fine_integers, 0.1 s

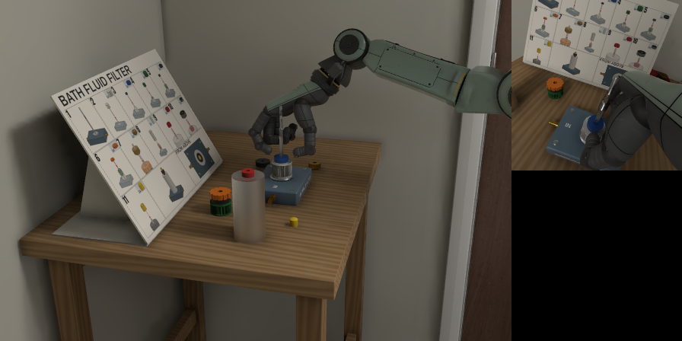R 660 36 75, -2 36 -93, 100 6 0, 28, tips 22 23 129, 22 86 130, 8 53 87, -13 49 78. Base. Camera 223 1148 522, 38 -85 -37, -92 -40 -2
66008,3615,7548,-19543,-20808,-3599,2757,2163,2282,12886,2231,8643,13029,806,5255,8716,-1334,4875,7764,0,0,0

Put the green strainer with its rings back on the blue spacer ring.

66014,3614,11238,-19537,-20817,-3603,2379,2263,2682,12886,2215,8612,13015,806,5228,8858,-1333,4891,7897,-9,0,5
